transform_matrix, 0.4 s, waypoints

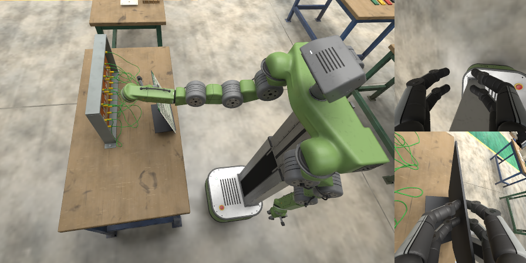R 595 -425 1132, -43 -58 -70, -85 0 52, 0, tips 19 -3 145, 18 9 147, -18 8 146, -18 -6 145. L -146 275 613, -27 11 -96, 96 1 -27, 40, tips 18 28 147, 18 -28 147, -18 -28 147, -18 28 147. Base. Camera 544 399 2112, -14 -48 -87, -99 14 8
right matrix: 0.300 -0.853 -0.427 0.595 -0.817 0.000 -0.576 -0.425 0.491 0.522 -0.697 1.132; gripper: 0.000; thumb: 0.019 -0.003 0.145; index: 0.018 0.009 0.147; middle: -0.018 0.008 0.146; ring: -0.018 -0.006 0.145
left matrix: 0.026 0.962 -0.274 -0.146 0.994 0.005 0.111 0.275 0.108 -0.275 -0.955 0.613; gripper: 0.040; thumb: 0.018 0.028 0.147; index: 0.018 -0.028 0.147; middle: -0.018 -0.028 0.147; ring: -0.018 0.028 0.147
base: 0.000 0.000 0.000

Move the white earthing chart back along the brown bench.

right matrix: 0.303 -0.850 -0.430 0.595 -0.818 -0.001 -0.575 -0.425 0.488 0.526 -0.696 1.133; thumb: 0.018 0.023 0.128; index: 0.018 -0.036 0.108; middle: -0.018 -0.033 0.115; ring: -0.018 0.030 0.122
left matrix: 0.026 0.962 -0.272 -0.146 0.993 0.006 0.115 0.275 0.112 -0.273 -0.955 0.613; index: 0.018 -0.028 0.146; middle: -0.018 -0.028 0.146; ring: -0.018 0.028 0.146
base: 0.000 0.065 -0.001
